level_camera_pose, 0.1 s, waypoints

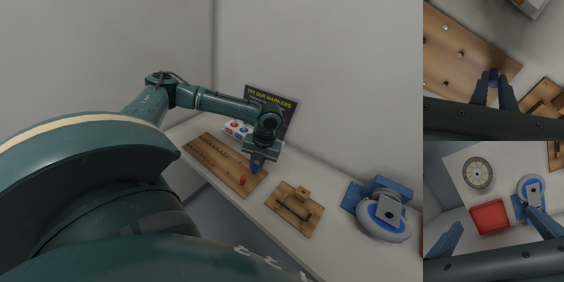R 501 208 56, 0 100 0, -62 0 78, 110. L 156 442 361, 0 100 -1, 90 0 -44, 17. Base. Head 51 41. Camera 473, 0 66 75, 100 0 0
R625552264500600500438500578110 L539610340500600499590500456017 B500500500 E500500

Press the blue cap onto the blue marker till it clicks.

L539611340500600499590500457000 E498500
